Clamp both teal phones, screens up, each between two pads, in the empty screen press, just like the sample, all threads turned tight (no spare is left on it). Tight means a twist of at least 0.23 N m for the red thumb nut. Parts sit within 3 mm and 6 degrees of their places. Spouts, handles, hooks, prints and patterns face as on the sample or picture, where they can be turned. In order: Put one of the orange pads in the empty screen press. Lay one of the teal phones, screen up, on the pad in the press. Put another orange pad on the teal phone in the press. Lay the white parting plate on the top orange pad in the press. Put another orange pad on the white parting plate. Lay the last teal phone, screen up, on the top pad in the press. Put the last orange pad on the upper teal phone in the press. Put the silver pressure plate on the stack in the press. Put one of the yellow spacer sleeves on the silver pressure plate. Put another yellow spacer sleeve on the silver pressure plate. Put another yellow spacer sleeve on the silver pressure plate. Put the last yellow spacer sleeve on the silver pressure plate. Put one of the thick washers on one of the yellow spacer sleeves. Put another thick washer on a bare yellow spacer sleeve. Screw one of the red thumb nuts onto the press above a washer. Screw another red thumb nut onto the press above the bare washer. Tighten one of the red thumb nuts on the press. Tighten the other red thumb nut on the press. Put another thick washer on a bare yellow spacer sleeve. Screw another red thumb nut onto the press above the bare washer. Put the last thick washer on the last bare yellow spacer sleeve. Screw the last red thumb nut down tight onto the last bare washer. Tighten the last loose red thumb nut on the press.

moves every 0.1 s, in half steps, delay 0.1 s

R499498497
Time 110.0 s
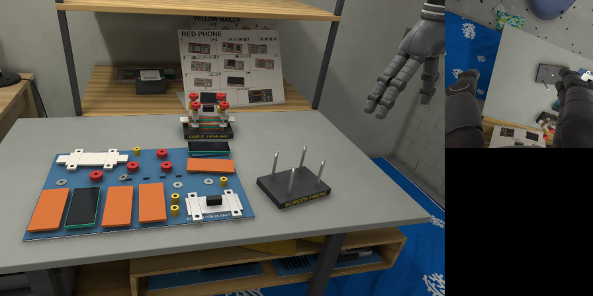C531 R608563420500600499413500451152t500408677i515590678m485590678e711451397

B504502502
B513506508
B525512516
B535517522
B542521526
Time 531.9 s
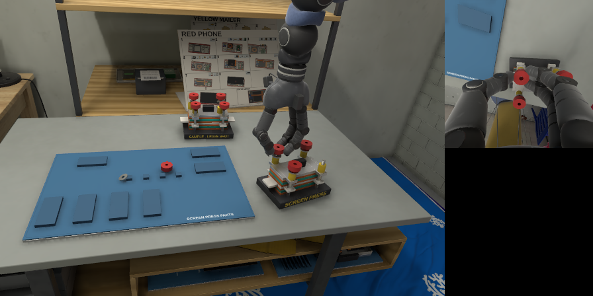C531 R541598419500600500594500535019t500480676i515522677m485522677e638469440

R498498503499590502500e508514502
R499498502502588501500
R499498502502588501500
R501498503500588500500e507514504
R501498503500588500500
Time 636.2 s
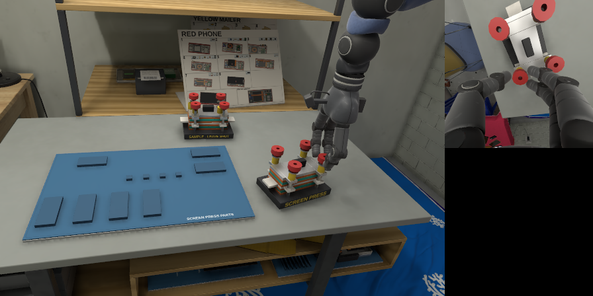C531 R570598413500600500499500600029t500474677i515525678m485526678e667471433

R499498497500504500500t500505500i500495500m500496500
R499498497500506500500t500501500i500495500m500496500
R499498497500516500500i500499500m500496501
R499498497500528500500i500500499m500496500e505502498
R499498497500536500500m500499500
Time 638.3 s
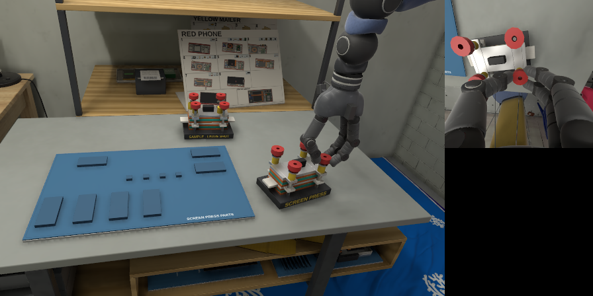C531 R570599413500600500597500525017t500479676i515519678m485518677e667472434

R500498500500522500500
R500498500500532500500e505502498
R500498500500536500500
R500498500500536500500
R500498500500536500500
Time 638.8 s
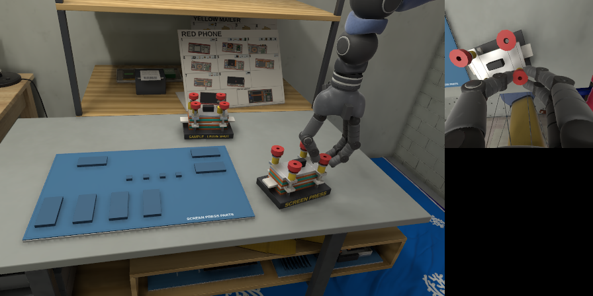C531 R570599413500600500600500503017t500479676i515519678m485518677e667472434

R500498500500536500500
R500498500502538501500e505504498
R500498500502538501500
R500498500500536500500
R500498500500536500500
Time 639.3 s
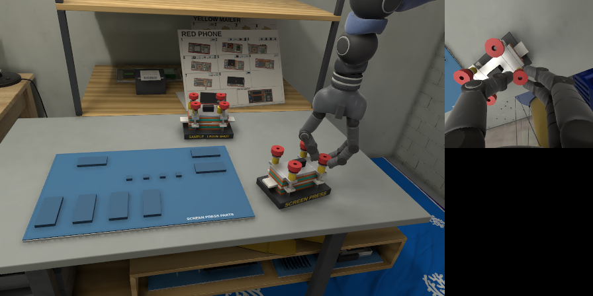C531 R570599413500600500595500470017t500479676i515519678m485518677e667473434

R500498500500536500500e507504499
R502498501500536500500
R502498501502536501500
R502498501502538501500
R502498501500538500500e510504499
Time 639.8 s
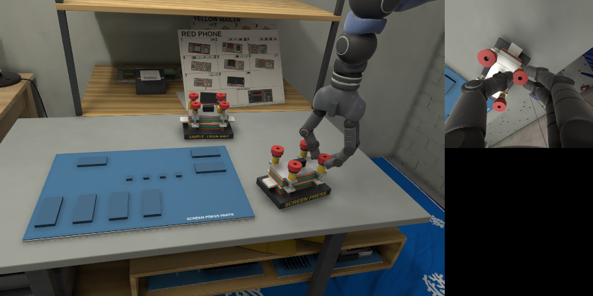C531 R570599414500600500580500440017t500479676i515519678m485519677e667473434

R502498501500536500500
R502498501502536501500
R502498501502536501500
R502498501500536500500
R502498501500536500500e508502498
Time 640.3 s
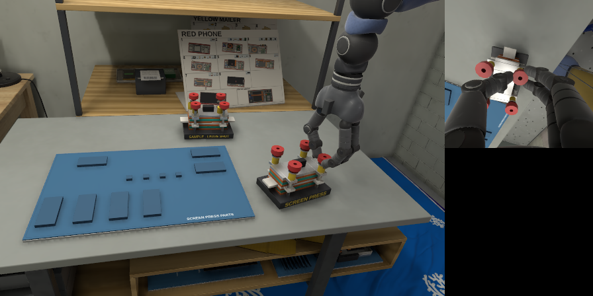C531 R570599414500600500555500417017t500479676i515519678m485519677e668474434

R502498501502536501500
R503498499502536501500
R503498499500538500500
R503498499500538500500
R503498499502536501500e508504498
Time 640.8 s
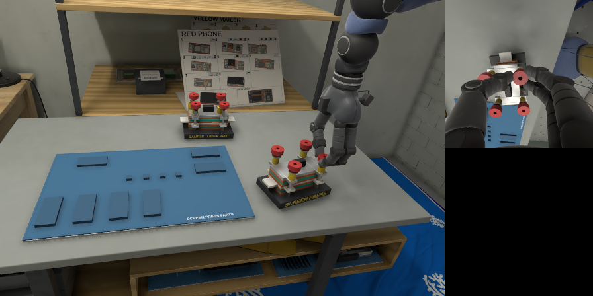C531 R570599414500600500525500403017t500480676i515519678m485519677e669474434

R503498499502536501500
R503498499500536500500
R503498499500536500500
R503498499501538498500
R503498499503538499500e507500499
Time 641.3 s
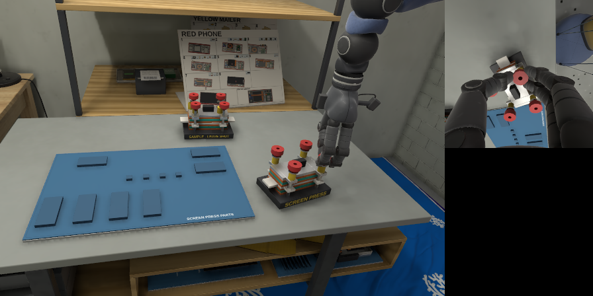C531 R570599414500600499492499400017t500480676i515519678m485519677e669475434

R503498499502536501500
R503498499502536501500
R503498499500536500500
R503498499500538500500m500476489
R504498497501538498500e504504500
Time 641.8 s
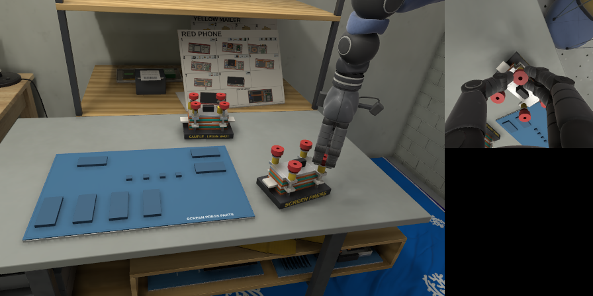C531 R570599414500600500459500409017t500480676i515519678m485519677e670475434

R504498497501536498500
R502498497503536499500
R504498497502538501500e506502497
R504498497500538500500
R504496497500536500500
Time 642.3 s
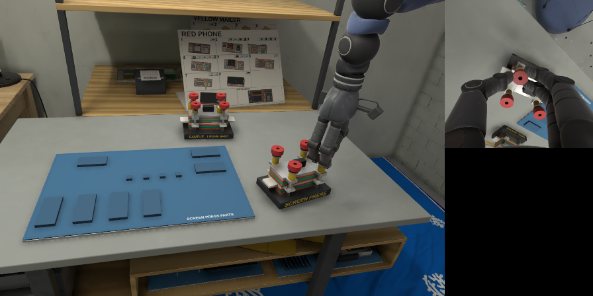C531 R571599414500600500431500428017t500480676i515519678m485519677e670475434

R502496497501536498500
R502498497501536498500
R502498497500536500500
R502496497502538501500e506502497
R502498497503538499500
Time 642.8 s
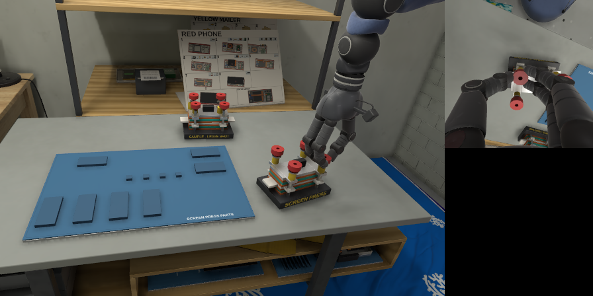C531 R571599414500600500411500455017t500480676i515519678m485519677e670476434

R502498497501536498500
R502496497500536500500
R502498497500538500500
R502498497500538500500e505502498
R502496497500536500500
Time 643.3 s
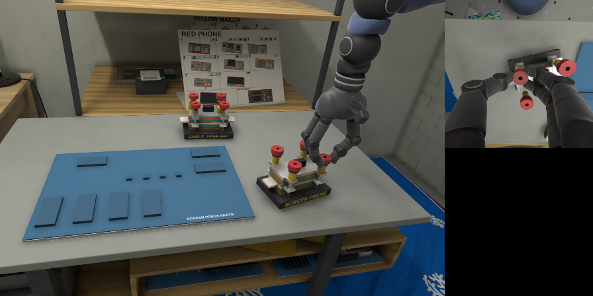C531 R571599413500600500401500487017t500480676i515519678m485519677e670476434

R502496497501536498500
R502498497501536498500
R500498496500538500500
R502496497500538500500e504502497
R502496497500538500500
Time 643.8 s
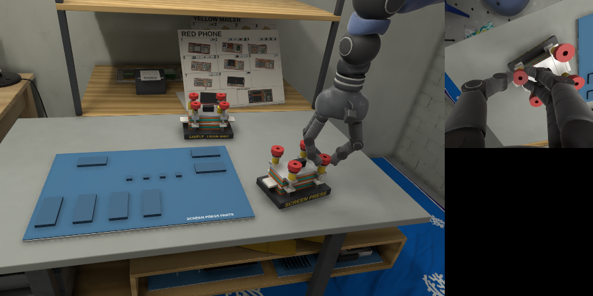C531 R571599413500600500402500520017t500480676i515519678m485519677e670477434

R500498496501536498500
R500496496501536498500
R500496496500534500500
R501498498500522500500
hold
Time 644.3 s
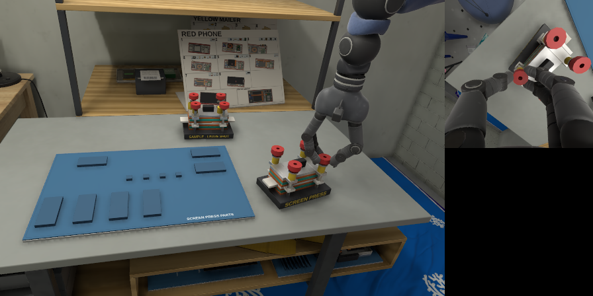C531 R571599413500600500414500551017t500480676i515519678m485519677e670477434

hold
hold
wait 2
R499498497500500500500
hold
hold
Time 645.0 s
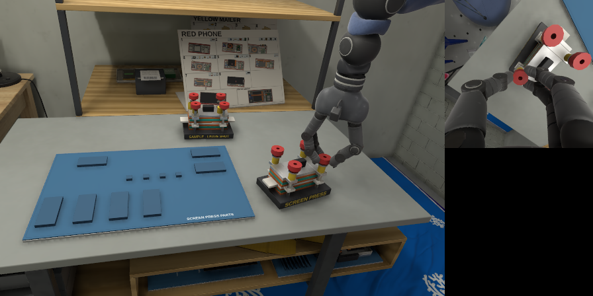C531 R571599413500600500416500554017t500480676i515519678m485519677e670477434

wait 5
R499496497t500521491i500483494m500483493
R501496498t500506498i500495499m500495499
R501496498501498498500t500499500i500501500m500501500
R502496497501496498500t500498500i500502500m500502500
R501496498501484498500t500497500i500503500m500503500
R501496498500466500500t500496500i500505500m500504500
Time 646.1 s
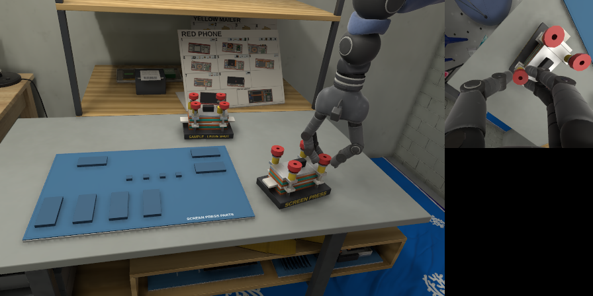C531 R571599413500600500414500551022t500477676i515522678m485522678e670477435

R501498498500438500500t500494500i500507500m500506500e508504498
R501498498500414500500i500505499
R500496500501404498500e507500499
R500496500501400498500
R497496501501400498500i500500501e504500500
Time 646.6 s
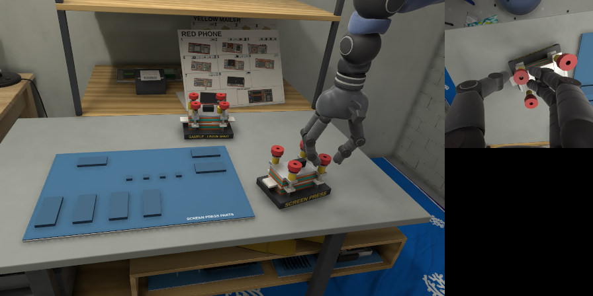C531 R571598414500600500401500487035t500471676i515528678m485528678e670477434

R498498499500400500500i500499500e504500497
R498498499500400500500i500499500
R498498499500400500500e505502498
R498498499502400501500
R497496498502398501500e504502497
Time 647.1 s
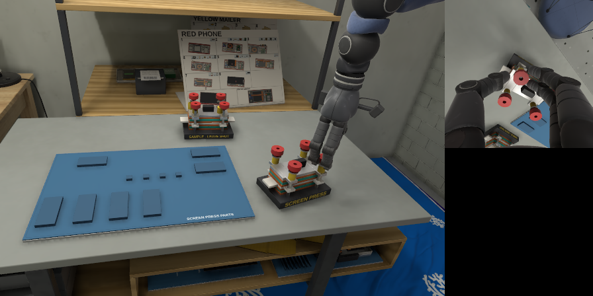C531 R571599414500600500449500414035t500471676i515528678m485528678e670476434

R497496498501400498500
R497496498501400498500e498496499
R497498498501402498500
R497498496500400500500e501500498
R497498496500410500500
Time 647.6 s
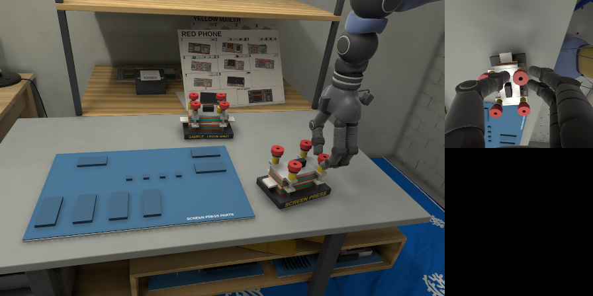C531 R570598414500600500537500407035t500471676i515528678m485528678e668475434

R497496496500432500500
R497496496502458501500
R499496497502480501500
hold
hold
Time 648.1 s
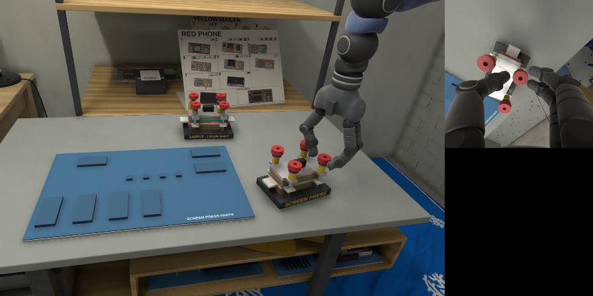C531 R570598414500600500574500432035t500471676i515528678m485528678e668475434

Rt500502500i500498500m500498500
Rt500505500i500495500m500495500
R499498497500502500500
Rt500504500i500495500m500495500
R500498496500502500500t500504500i500495500m500495500
R500496496500502500500t500504500i500495500m500499500
R499496497500508500500t500505499i500497499m500496499
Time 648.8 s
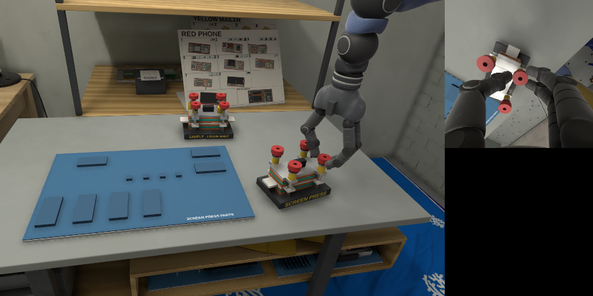C531 R570598414500600500573500431024t500476677i515522678m485523678e669475434

R499498497500512500500t500516493i500489495m500488495
R499498497500516500500t500527487i500480491m500478491e499498497
R499498497500516500500t500527487i500480492
R499496497500518500500t500529486i500479492m500477491
R500496496500516500500t500528486
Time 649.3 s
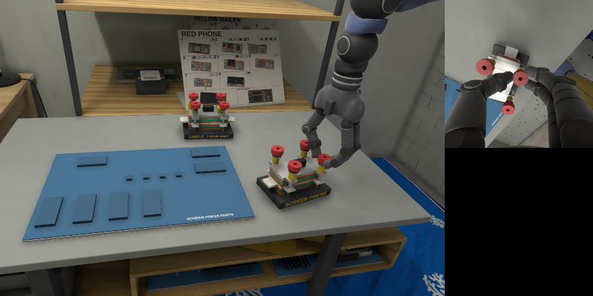C531 R570599414500600500565500424020t500479676i515520677m485521677e668474434

R500496496500510500500
hold
hold
R499498497500508500500
R499498497500514500500
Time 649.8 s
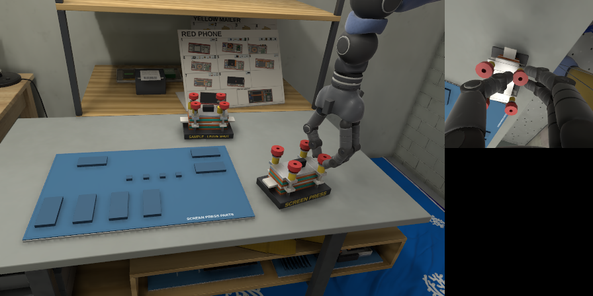C531 R570599414500600500559500420019t500479676i515519677m485521677e668474434

R500498496502524501500
R500498496502534501500
R500498496500538500500
R499498497500538500500e503502499
R499498497500538500500
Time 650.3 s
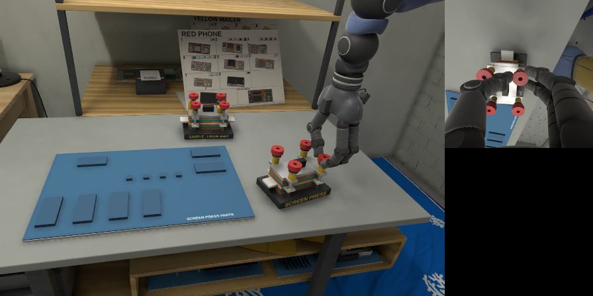C531 R570599414500600500540500408019t500479676i515519677m485521677e669475434

R500498496500538500500
R499498497500538500500
R499498497502538501500
R500498496502540501500e506502497
R499498497500538500500
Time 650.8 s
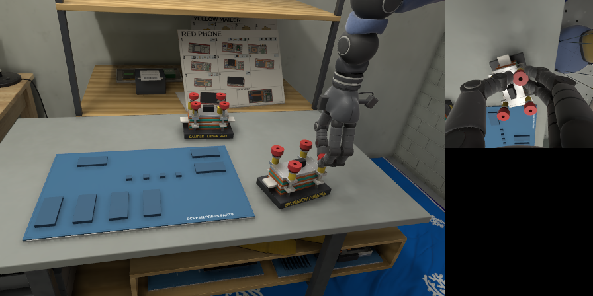C531 R571599414500600500507500400019t500479675i515520677m485521677e669476434

R499498497500538500500
R499498497500538500500
R499498497502538501500
R499498497502538501500
R499498497500538500500
